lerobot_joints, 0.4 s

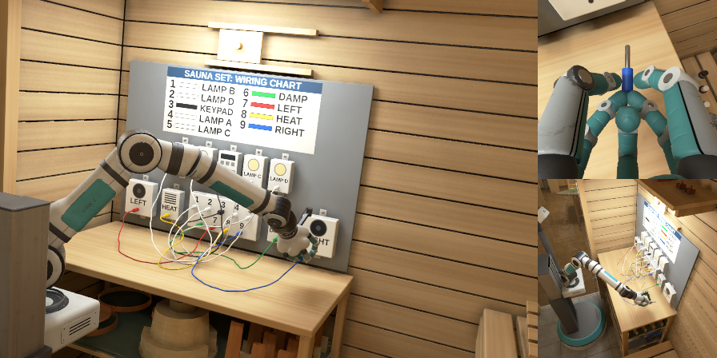R joints 48 31 85 51 34 78, 638 -483 102, 72 -15 -68, -68 -35 -64, 18, tips 0 -24 147, 24 -8 147, 5 4 145, 13 -17 93, -5 -4 145. Torso joints 588. Base. Camera -893 -927 609, 92 35 -17, 37 -92 11
{"j1.pos": 48.2, "j2.pos": 31.1, "j3.pos": 85.0, "j4.pos": 51.1, "j5.pos": 34.0, "j6.pos": 78.4, "grip.pos": 12, "thumb_x.pos": 0.0, "thumb_y.pos": -24.4, "thumb_z.pos": 146.6, "index_x.pos": 23.9, "index_y.pos": -8.1, "index_z.pos": 147.0, "middle_x.pos": 5.0, "middle_y.pos": 3.7, "middle_z.pos": 144.7, "ring_x.pos": 12.6, "ring_y.pos": -16.7, "ring_z.pos": 93.5, "little_x.pos": -4.9, "little_y.pos": -3.5, "little_z.pos": 144.7, "t1.pos": 587.9, "forward.pos": 0.0, "left.pos": 0.0, "turn_left.pos": 0.0}

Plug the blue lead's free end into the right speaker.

{"j1.pos": 44.7, "j2.pos": 43.6, "j3.pos": 63.8, "j4.pos": 39.6, "j5.pos": 46.9, "j6.pos": 81.1, "grip.pos": 11, "thumb_x.pos": 0.0, "thumb_y.pos": -24.5, "thumb_z.pos": 146.7, "index_x.pos": 24.1, "index_y.pos": -7.8, "index_z.pos": 147.3, "middle_x.pos": -3.7, "middle_y.pos": -4.1, "middle_z.pos": 137.2, "ring_x.pos": 12.6, "ring_y.pos": -16.6, "ring_z.pos": 93.8, "little_x.pos": 4.8, "little_y.pos": 1.8, "little_z.pos": 138.2, "t1.pos": 587.8, "forward.pos": 0.1, "left.pos": 0.0, "turn_left.pos": 0.0}
